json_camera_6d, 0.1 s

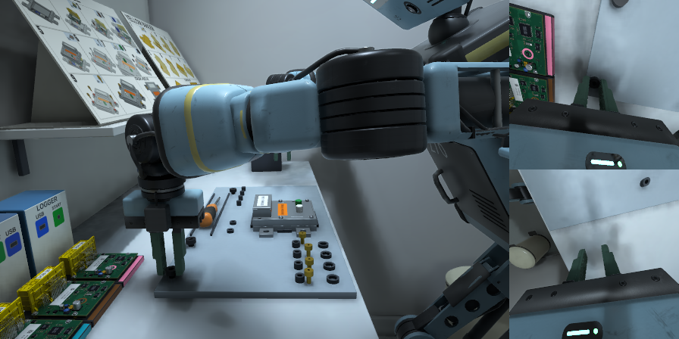R 84 -40 1088, 3 97 23, -100 1 6, 28. L -133 154 572, 3 97 24, 100 -2 -7, 19. Base. Camera 308, -4 -97 -23
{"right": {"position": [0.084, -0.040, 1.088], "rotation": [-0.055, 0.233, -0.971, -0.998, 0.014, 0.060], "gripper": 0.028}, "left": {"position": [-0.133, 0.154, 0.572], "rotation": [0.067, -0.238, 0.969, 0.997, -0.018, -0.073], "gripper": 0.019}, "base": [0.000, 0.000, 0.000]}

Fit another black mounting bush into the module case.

{"right": {"position": [0.084, -0.039, 1.088], "rotation": [-0.055, 0.233, -0.971, -0.998, 0.014, 0.060], "gripper": 0.028}, "left": {"position": [-0.133, 0.149, 0.571], "rotation": [0.067, -0.238, 0.969, 0.997, -0.018, -0.073], "gripper": 0.000}, "base": [0.000, 0.000, 0.000]}
